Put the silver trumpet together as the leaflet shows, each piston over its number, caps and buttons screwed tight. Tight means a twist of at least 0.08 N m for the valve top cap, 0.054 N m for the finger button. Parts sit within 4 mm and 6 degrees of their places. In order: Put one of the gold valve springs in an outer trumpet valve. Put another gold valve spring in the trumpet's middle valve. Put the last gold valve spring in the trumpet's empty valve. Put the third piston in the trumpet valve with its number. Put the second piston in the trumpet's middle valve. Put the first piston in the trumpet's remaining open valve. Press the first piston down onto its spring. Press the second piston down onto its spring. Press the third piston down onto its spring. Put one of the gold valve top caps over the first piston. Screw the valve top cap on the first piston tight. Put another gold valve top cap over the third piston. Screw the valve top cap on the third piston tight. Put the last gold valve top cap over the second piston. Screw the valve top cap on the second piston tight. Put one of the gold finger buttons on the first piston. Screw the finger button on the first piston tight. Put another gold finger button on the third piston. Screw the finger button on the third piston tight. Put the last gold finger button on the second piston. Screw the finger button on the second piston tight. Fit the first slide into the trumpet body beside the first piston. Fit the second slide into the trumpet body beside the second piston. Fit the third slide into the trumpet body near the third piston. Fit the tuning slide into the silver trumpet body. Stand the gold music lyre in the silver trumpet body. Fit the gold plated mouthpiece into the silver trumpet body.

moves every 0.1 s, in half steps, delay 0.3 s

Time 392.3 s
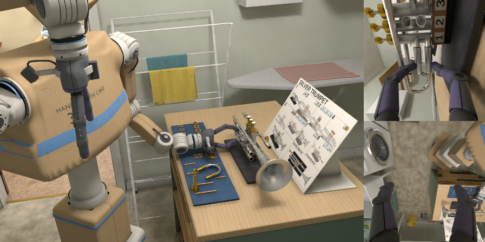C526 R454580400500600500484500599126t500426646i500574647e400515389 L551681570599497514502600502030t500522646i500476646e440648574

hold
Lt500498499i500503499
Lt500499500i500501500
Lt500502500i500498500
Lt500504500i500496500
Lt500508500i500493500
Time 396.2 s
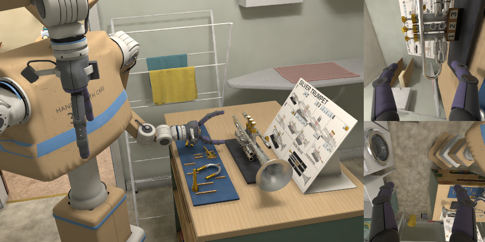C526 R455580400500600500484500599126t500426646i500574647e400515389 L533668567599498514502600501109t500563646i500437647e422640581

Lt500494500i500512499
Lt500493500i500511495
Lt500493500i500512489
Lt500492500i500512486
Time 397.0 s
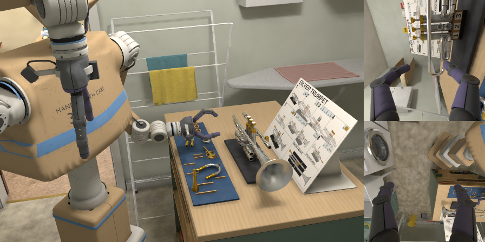C526 R454580400500600500484500599126t500426646i500574647e400515389 L530664566599497514502600502063t500546646i500466634e421639582

R496456502e500460502 L496456500t500497495e484462482
R496446502e500454508 L496446500t500498496e484458484
R498446500e502454510 L498446502t500497496e486458488
R498454500e502458504 L498454502t500497499i500501499e492460490
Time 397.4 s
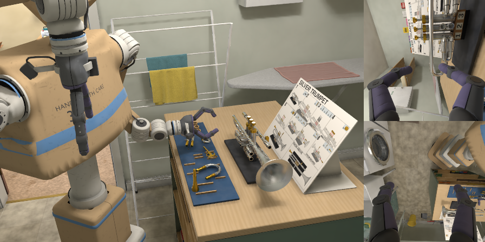C526 R454576399500600500484500599126t500426646i500574647e400510390 L531660566599497514502600502051t500536635i500469631e419634580

R498458502e502460500 L498458500t500498502i500505499e494460488
R498458500e500460498 L498458500t500496501i500508497e494460488
R498458500e500460500 L498458502t500500499i500498501e494460486
R496466500e500462494 L498466500e494462482
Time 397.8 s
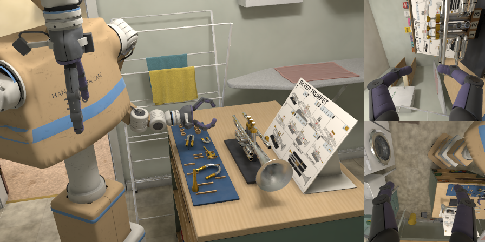C526 R454564400500600500484500599126t500426646i500574647e400501391 L531649566599498514502600502046t500533633i500470630e416625577

R496480502e500474488 L498478500t500501498e496472482
Lt500500498i500498500e498488488
hold
hold
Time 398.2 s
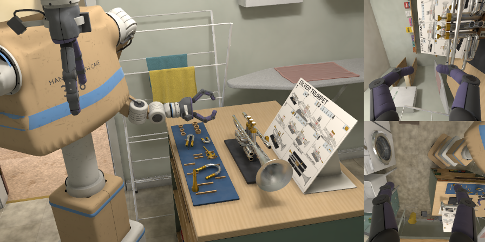C526 R454558399500600500484500599126t500426646i500574647e400493390 L531642566599497514503600502046t500532632i500470631e415617574

hold
L496498502498502500500
L490498502486512500500
L486500504472524500500
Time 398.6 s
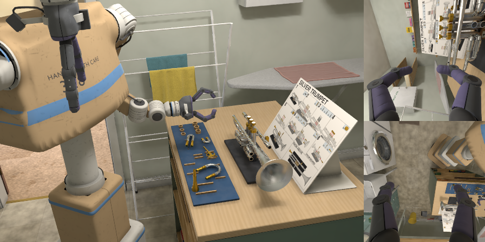C526 R454557400500600500484500599126t500426646i500574647e400493389 L531642566599497514502600502047t500532630i500469630e415617573

L484502506464534501500
L486504508460540503500
L488508508460546505500
L488510508460546507500
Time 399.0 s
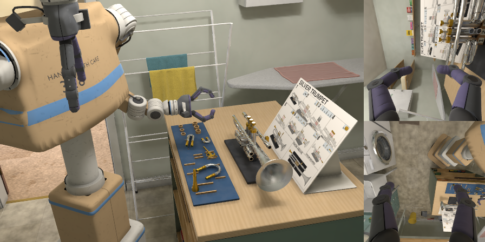C526 R454557399500600500484500599126t500426646i500574647e400493389 L529642566600499502502599488047t500532630i500469630e413612582

L490510510462546509500
L492510510466548511500
L492512512468550515500
L494514512472550516500
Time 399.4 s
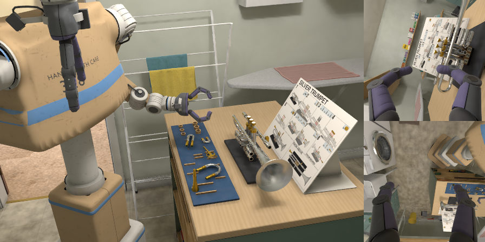C526 R454557400500600500484500599126t500426646i500574647e400493389 L526645567595499470489591460047t500532630i500469630e419605597

L496516510476552520500
L498516510480554522500
L498516510486552524500
L498516510492554526500
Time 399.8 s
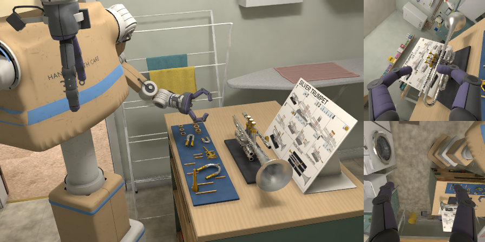C526 R454557400500600500484500599126t500426646i500574647e400493389 L525648569578498438462578450047t500532630i500469630e433601607

L498518510498552528500
L500518510505552530500
L500518510510548528500
L500516512516542526500
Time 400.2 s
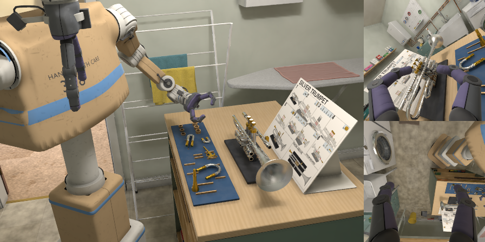C526 R455557400500600500484500599126t500426646i500574647e400493389 L524653571544504410428561467047t500532630i500469630e457598611

L500516510522540528500
L498518508528540530500
L500520508536538529500
L500522506542534527500
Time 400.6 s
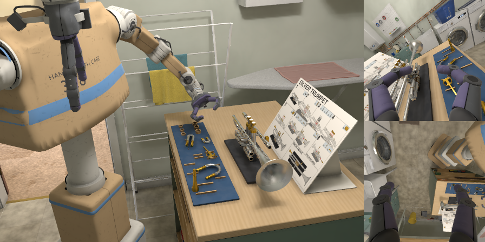C526 R455557400500600500484500599126t500426646i500574647e400493389 L524658574512519403410545498047t500532630i500469630e480596605

L500520506546526523500
L498520506550518521500
L496520508550512519500
L496518508552508515500
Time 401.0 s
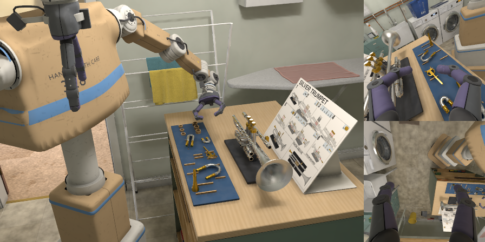C526 R455557400500600500484500599126t500426646i500574647e400493389 L524663576485543411407524528047t500532630i500469630e493590600

L496518508554504513500
L496518510556498511500
R496498498 L496518510560494509500
L494518510560490507500e518468484
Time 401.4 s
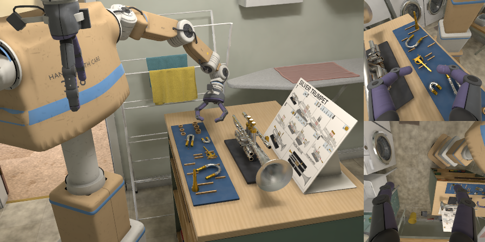C526 R455557400500600500484500599126t500426646i500574647e400493389 L523669578471569433408499538047t500532630i500469630e502574599

L494518508560488503500e510488490
L496518506560484499500e508502492
L496518506558480497500e510514488
L496518506556478495500e512518480
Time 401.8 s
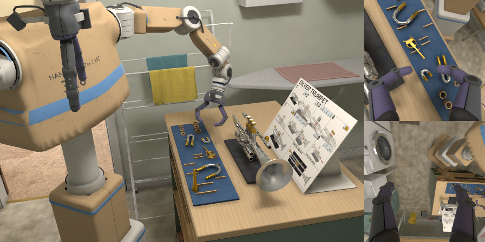C526 R455557400500600500484500599126t500426646i500574647e400493389 L523674581470589465406479527047t500532630i500469630e505566597

L496520506554476491500
L496520504554474489500
L496520504552470487500e525534450
L496518504550470483500e519546448
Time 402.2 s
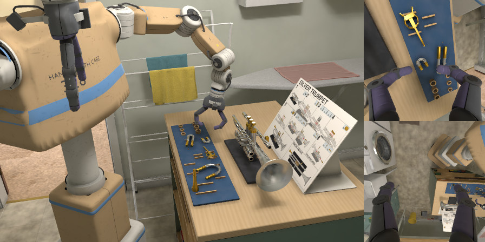C526 R455557400500600500483500599126t500426646i500574647e400493389 L523679583475597500403475502047t500532630i500469630e507569594

L494518506546472483500e515550444
L494514504536478487500
L494508502524484492500
L496502500512492494500
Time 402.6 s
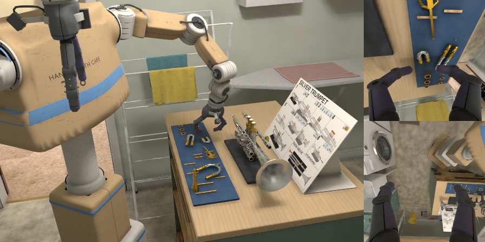C526 R455557400500600500484500599126t500426646i500574647e400493389 L523684586481593532404490473047t500532630i500469630e511578583

L496500500
L496498500502500500500
hold
hold
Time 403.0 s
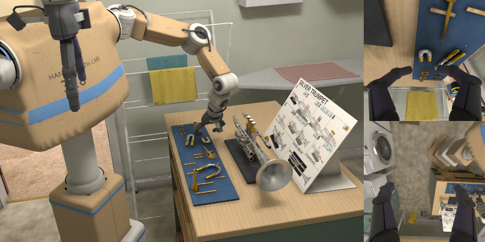C526 R455557400500600500484500599126t500426646i500574647e400493389 L522686587483588544407500463047t500532630i500469630e512581578

hold
hold
L494512500
L492526502
L492530504
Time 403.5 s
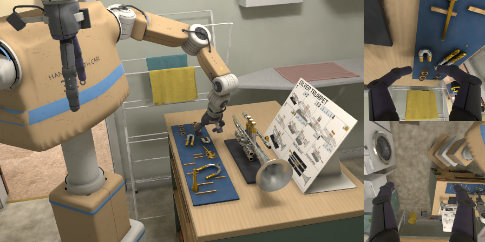C526 R455557400500600500484500599126t500426646i500574647e400493389 L522686587482588544407500463047t500532630i500469630e512581577

L492530504e490530490
L494526504e490528492
L494522506
L496516504
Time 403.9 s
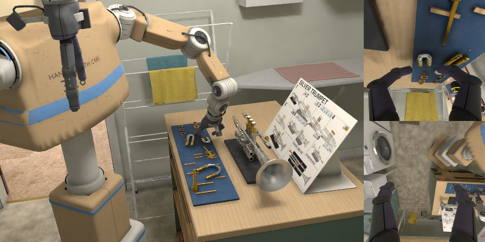C526 R455557400500600500484500599126t500426646i500574647e400493389 L521692587482588545407500463047t500532630i500469630e511587575

L496508502
L496502500
hold
hold
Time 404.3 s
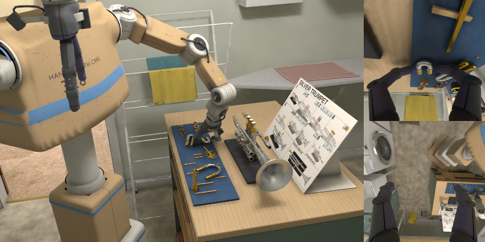C526 R455557400500600500484500599126t500426646i500574647e400493389 L521697588482588544407500463047t500532630i500469630e510590574

Lt500496500i500505500
hold
Lt500493500
Li500504500
Lt500496500i500504500
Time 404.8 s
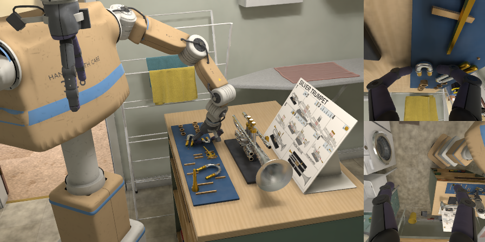C526 R455557400500600500484500599126t500426646i500574647e400493389 L520697588482588544407500463041t500529630i500471630e510590574

Li500504500
Lt500502500i500501500
Lt500500499i500504499
Lt500497498i500507497
